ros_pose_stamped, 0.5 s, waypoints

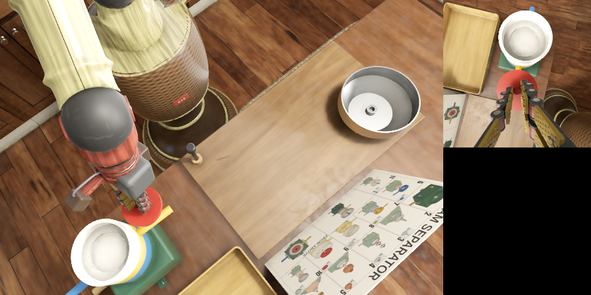R 546 -226 334, 8 -23 -97, -93 -36 1, 14. Camera 764 -96 939, -34 10 -94, 54 83 -11
pose: {position: {x: 0.5463, y: -0.2264, z: 0.3341}, orientation: {x: 0.819, y: -0.560, z: 0.099, w: 0.072}}
gripper: {position: 0.0139}

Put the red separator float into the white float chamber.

pose: {position: {x: 0.5690, y: -0.3493, z: 0.3169}, orientation: {x: 0.749, y: -0.650, z: 0.094, w: 0.087}}
gripper: {position: 0.0077}
